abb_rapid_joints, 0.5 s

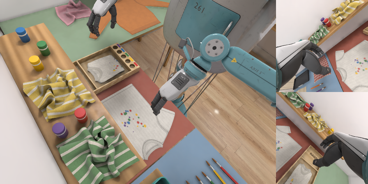R joints 48 66 -47 139 46 -89 65, 392 -263 415, 1 0 -100, 100 -6 1, 59, tips 15 11 124, 21 84 125, 4 85 125. L joints 77 35 -84 119 42 -87 79, 450 99 385, 0 0 -100, -100 6 0, 59, tips 15 -11 124, 21 -84 126, 4 -84 125. Torso joints 490. Base. Camera 732 179 866, -44 -29 -85, -69 71 11
T_ROB_R: MoveAbsJ [48.2,65.7,-46.7,138.7,46.4,-88.8,64.9], vmax, fine, tool0;
T_ROB_R: g_MoveTo 58.5;
T_ROB_R: Set_thumb [15.4,10.8,124.3];
T_ROB_R: Set_index [21.0,84.1,125.5];
T_ROB_R: Set_middle [4.2,84.5,125.1];
T_ROB_L: MoveAbsJ [76.7,35.5,-83.7,119.4,41.8,-86.8,79.4], vmax, fine, tool0;
T_ROB_L: g_MoveTo 58.6;
T_ROB_L: Set_thumb [14.9,-10.9,124.4];
T_ROB_L: Set_index [21.0,-84.4,125.5];
T_ROB_L: Set_middle [4.3,-84.5,125.1];
Set_torso [490.1];
Set_base [0.0,0.0,0.0];

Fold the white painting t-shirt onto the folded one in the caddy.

T_ROB_R: MoveAbsJ [39.6,58.6,-57.4,136.5,27.3,-86.4,72.0], vmax, fine, tool0;
T_ROB_R: g_MoveTo 61.3;
T_ROB_R: Set_thumb [15.4,8.5,124.3];
T_ROB_R: Set_index [21.0,85.1,125.5];
T_ROB_R: Set_middle [4.2,84.5,125.4];
T_ROB_L: MoveAbsJ [69.0,39.1,-89.4,119.5,31.5,-79.2,80.7], vmax, fine, tool0;
T_ROB_L: g_MoveTo 61.4;
T_ROB_L: Set_thumb [14.7,-8.5,124.3];
T_ROB_L: Set_index [21.0,-84.7,125.6];
T_ROB_L: Set_middle [4.3,-85.4,125.1];
Set_torso [491.6];
